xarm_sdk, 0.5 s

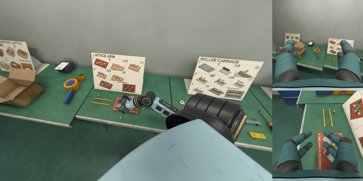R 415 -148 89, 60 55 -58, 68 -74 0, 29, tips 19 -23 131, 19 22 131, -19 23 131, -19 -23 131. L 377 375 540, 84 -55 -7, -55 -84 -1, 112, tips 19 66 131, 19 -66 131, -19 -66 131, -19 66 131. Base. Head -38 51. Camera 111 -46 628, 49 -39 -78, -62 -78 0
right.set_servo_cartesian([415.3, -148.1, 88.7, 179.9, -54.3, 42.6])
right.set_gripper_position(219)
right.move_thumb(18.5, -22.6, 131.0)
right.move_index(18.6, 22.4, 131.1)
right.move_middle(-18.6, 22.6, 131.1)
right.move_ring(-18.6, -22.6, 130.8)
left.set_servo_cartesian([376.5, 375.5, 539.9, -170.5, -85.9, -42.7])
left.set_gripper_position(850)
left.move_thumb(18.6, 66.1, 131.0)
left.move_index(18.6, -66.2, 131.0)
left.move_middle(-18.6, -66.2, 131.0)
left.move_ring(-18.6, 66.2, 131.0)
base.move(0.0, 0.0, 0.0)
head.move(-38.4, 51.1)

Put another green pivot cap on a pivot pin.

right.set_servo_cartesian([379.5, -114.5, 58.0, 180.3, -52.1, 41.8])
right.set_gripper_position(221)
right.move_thumb(18.5, -22.7, 131.0)
right.move_index(18.6, 22.6, 131.1)
right.move_middle(-18.6, 22.9, 131.0)
right.move_ring(-18.6, -22.8, 130.7)
left.set_servo_cartesian([376.3, 376.0, 539.9, -169.7, -85.9, -43.5])
